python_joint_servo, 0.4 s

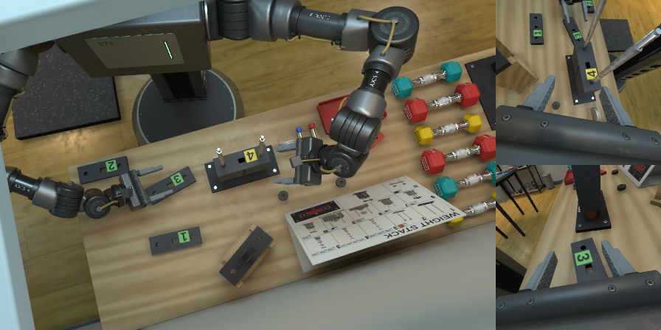R joints 75 33 -104 102 -20 29 -126, 428 0 75, -31 86 -40, 94 34 0, 72. L joints 133 65 -124 106 -64 52 -136, 444 343 286, -10 -64 -77, -99 15 0, 72. Torso joints 696. Base. Camera 628 241 1311, -18 2 -98, 7 100 0
right.servo_j([1.315, 0.571, -1.819, 1.773, -0.349, 0.500, -2.201])
right.gripper.move(0.072)
left.servo_j([2.327, 1.129, -2.159, 1.846, -1.111, 0.901, -2.377])
left.gripper.move(0.072)
torso.move(0.696)
base.move(0.000, 0.000, 0.000)

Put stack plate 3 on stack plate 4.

right.servo_j([1.310, 0.493, -1.864, 1.620, -0.377, 0.633, -2.294])
left.servo_j([2.325, 1.128, -2.161, 1.843, -1.111, 0.903, -2.381])
base.move(0.000, 0.000, -0.001)
